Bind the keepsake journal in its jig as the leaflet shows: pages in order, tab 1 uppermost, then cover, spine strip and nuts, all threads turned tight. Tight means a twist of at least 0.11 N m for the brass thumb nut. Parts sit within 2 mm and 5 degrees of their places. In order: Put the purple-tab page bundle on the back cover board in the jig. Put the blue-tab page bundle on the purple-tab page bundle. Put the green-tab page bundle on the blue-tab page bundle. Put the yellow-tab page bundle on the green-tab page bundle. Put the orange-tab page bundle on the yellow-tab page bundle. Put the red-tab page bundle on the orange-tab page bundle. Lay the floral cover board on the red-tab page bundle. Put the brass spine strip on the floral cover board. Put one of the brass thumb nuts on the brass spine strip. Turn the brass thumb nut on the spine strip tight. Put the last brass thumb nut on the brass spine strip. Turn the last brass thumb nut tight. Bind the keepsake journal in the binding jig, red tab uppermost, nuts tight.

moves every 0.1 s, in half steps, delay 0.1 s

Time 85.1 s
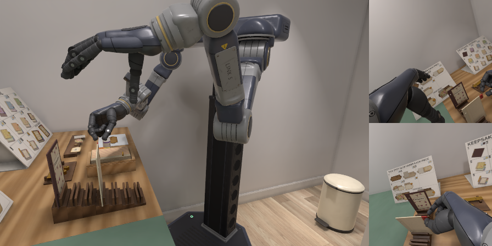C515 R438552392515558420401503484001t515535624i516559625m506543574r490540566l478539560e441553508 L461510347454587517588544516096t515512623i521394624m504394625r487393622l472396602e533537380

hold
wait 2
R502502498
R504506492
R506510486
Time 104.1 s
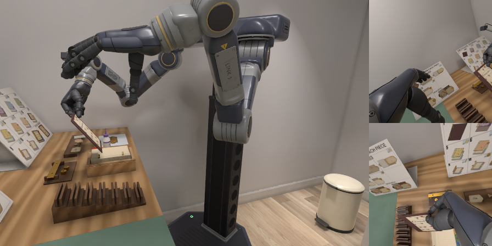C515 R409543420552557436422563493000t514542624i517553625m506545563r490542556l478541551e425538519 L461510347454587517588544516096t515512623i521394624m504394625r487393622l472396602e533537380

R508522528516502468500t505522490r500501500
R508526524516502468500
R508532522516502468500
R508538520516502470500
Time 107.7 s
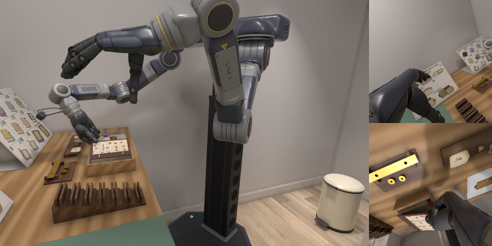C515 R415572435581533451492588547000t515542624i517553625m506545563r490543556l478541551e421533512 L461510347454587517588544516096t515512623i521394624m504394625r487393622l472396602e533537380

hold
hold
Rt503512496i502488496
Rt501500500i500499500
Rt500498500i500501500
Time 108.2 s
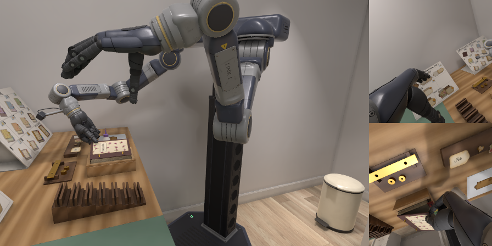C515 R415572435581533451492588547000t515542624i517554626m506545563r490543556l478541551e421533512 L461510347454587517588544516096t515512623i521394624m504394625r487393622l472396602e533537380

Rt500498500i499503500
Rt500497499i499504499
Rt500494500i499506500m500500502r500499502l500499501
Ri499505500m500500504r500500504l501497503
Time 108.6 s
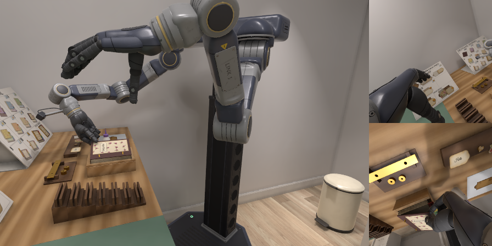C515 R415572435581533451492588547000t515538624i516557625m506545563r490543556l478541551e421533512 L461510347454587517588544516096t515512623i521394624m504394625r487393622l472396602e533537380

Ri499503500m500499504r500499504l500498505
Rm500499507
Rt500499500m500500504r500497504l500500502
R500498502m500501504r500498504l501500502
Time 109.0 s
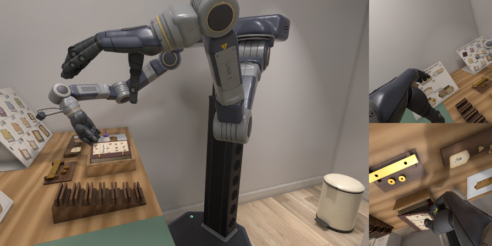C515 R415572435581533451492588547004t515534624i515562626m506544570r490542561l478539556e421533512 L461510347454587517588544516096t515512623i521394624m504394625r487393622l472396602e533537380

R494498506m500500502r500499505
R488496510m500500502r500500502l501500502
R482496514m500500502r500500502l500500502
R480494514m500500502
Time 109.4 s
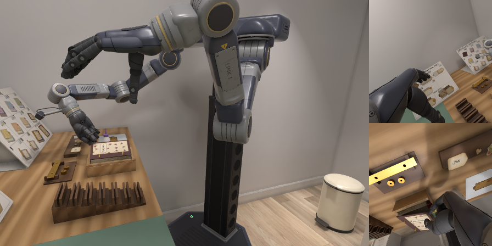C515 R414572436581533451492588547004t515533624i515562626m507544572r490540565l479539558e420532512 L461510347454587517588544516096t515512623i521394624m504394625r487393622l472396602e533537380

R480490512500498502500
R484482508500494508500e486476498
R486472504500490514500e480466500
R488462500500486520500e476456500
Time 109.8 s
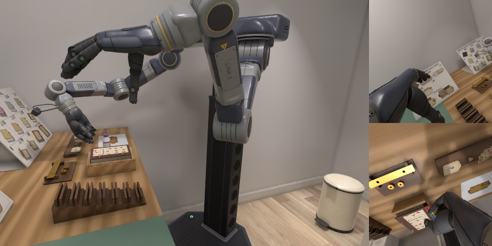C515 R409570439581535453489588547004t515533624i515561625m507544574r490540566l479539559e419529513 L461510347454587517588544516096t515512623i521394624m504394625r487393622l472396602e533537380

R490456494498480524500e476454496
R490458488498478526500e480458490
R488464484498480526500e484464484
R488468482498480526500
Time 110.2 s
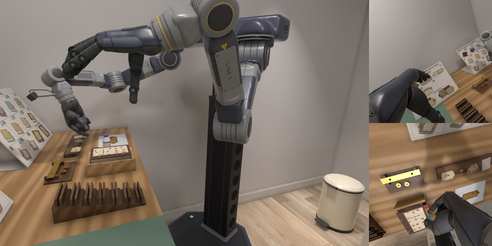C515 R406561437579550465466584542004t515533624i515561625m507544574r490540566l479539559e414520512 L461510347454587517588544516096t515512623i521394624m504394625r487393622l472396602e533538380

R488470482498478526500
R488472482498478526500
R486472482498480528500
R488476482498482524500
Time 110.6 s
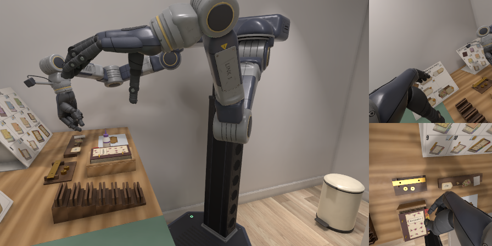C515 R402556434572565476443575534004t515533624i515561625m507544574r490540566l479539559e411513509 L461510347454587517588544516096t515512623i521394624m504394625r487393622l472396602e533537380

R492478486498484520500
R496486492498490514500
R498492496
R502498500
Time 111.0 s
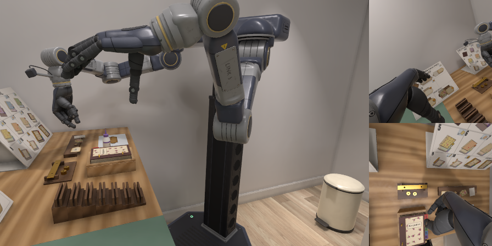C515 R400552431565574482431567526004t515533624i515561625m507544574r490540566l479539559e410509507 L461510347454587517588544516096t515512623i521394624m504394625r487393622l472396602e533537380

R502498502500500500500
hold
Rt500498501i500502501
Rt500489502i499513502
Rt500474503i499528502
Rt500463499i499537498
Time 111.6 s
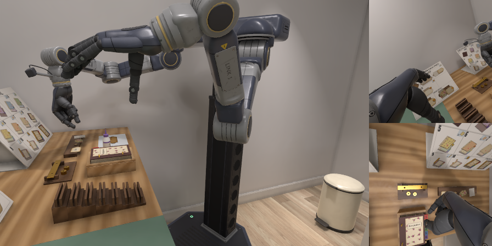C515 R399552431565574483431567526010t515530625i515565627m507544574r490540566l479539559e410508507 L461510347454587517588544516096t515512623i521394624m504394625r487393622l472396602e533537380

Rt501466496i501530495
Rt500479496i501516496
hold
hold
